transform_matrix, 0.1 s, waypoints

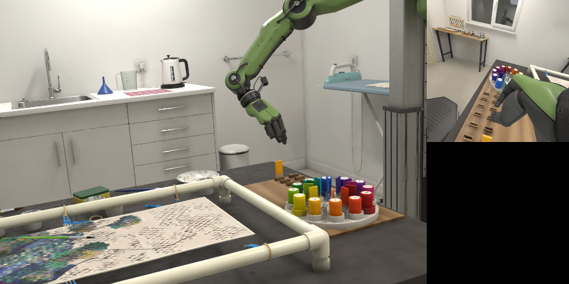R 16 -574 145, -2 37 -93, 99 12 2, 5, tips 15 33 124, 16 61 125, 7 43 74, -10 40 66. Base. Camera 1370 -1036 450, -96 18 -21, 20 98 -7
matrix: -0.118 0.993 -0.022 0.016 0.922 0.118 0.368 -0.574 0.368 0.023 -0.930 0.145; gripper: 0.005; thumb: 0.015 0.033 0.124; index: 0.016 0.061 0.125; middle: 0.007 0.043 0.074; ring: -0.010 0.040 0.066
base: 0.000 0.000 0.000

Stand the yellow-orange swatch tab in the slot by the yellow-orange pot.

matrix: -0.215 0.973 0.078 -0.014 0.972 0.205 0.115 -0.572 0.096 0.101 -0.990 0.093; gripper: 0.004; thumb: 0.015 0.032 0.124; index: 0.015 0.061 0.125; middle: 0.007 0.044 0.074
base: 0.000 0.000 -0.001
